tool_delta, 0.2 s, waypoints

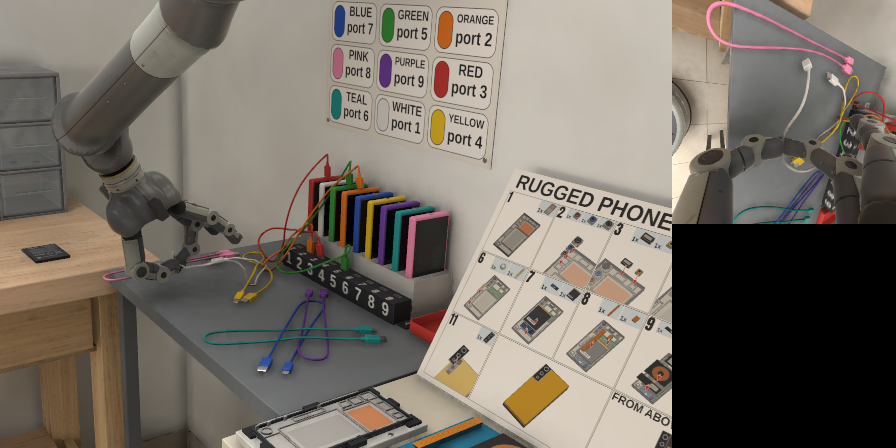R -234 424 1147, 36 87 33, 64 -50 59, 0, tips 0 -11 158, 30 94 176, 0 7 160, -30 94 176. Base. Camera 473, 1 29 96, 100 -4 0

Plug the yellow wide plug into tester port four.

R490493509504501499501t500509495i500501500m500486492r500500500 B500500500
